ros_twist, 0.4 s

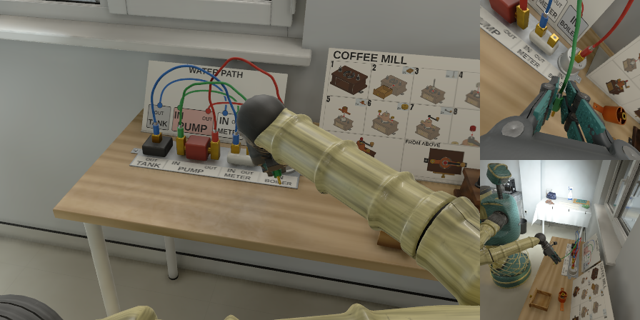R 659 -480 103, 63 -12 -77, 17 -94 28, 15. Camera -114 -459 619, 83 6 -55, 8 -100 1

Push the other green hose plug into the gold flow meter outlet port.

twist: {linear: {x: 0.072, y: 0.080, z: 0.052}, angular: {x: 0.06, y: -0.92, z: -0.22}}
gripper: {position: 0.000}
